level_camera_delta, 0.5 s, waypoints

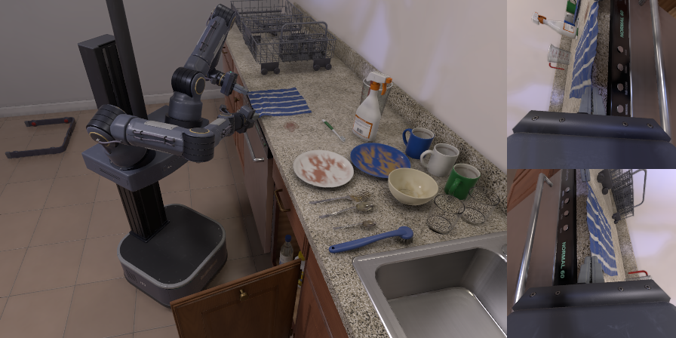R 13 761 1327, 53 30 79, 39 -92 8, 2. L -36 760 1564, 87 28 -41, -34 94 -7, 2. Camera 1555, 0 62 78, 100 0 0

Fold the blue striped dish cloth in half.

R494416471499500502498 L494417469499500502498
